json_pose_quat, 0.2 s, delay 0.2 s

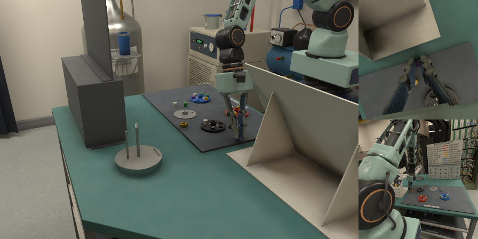R 534 144 39, 3 30 -95, 100 -9 0, 13. Base. Camera 1083 847 470, -40 -82 -41, -90 44 0
{"arm": {"position": [0.534, 0.144, 0.039], "rotation": [0.103, -0.730, -0.666, -0.113], "gripper": 0.013}, "base": [0.000, 0.000, 0.000]}

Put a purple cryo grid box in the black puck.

{"arm": {"position": [0.533, 0.144, 0.043], "gripper": 0.008}}
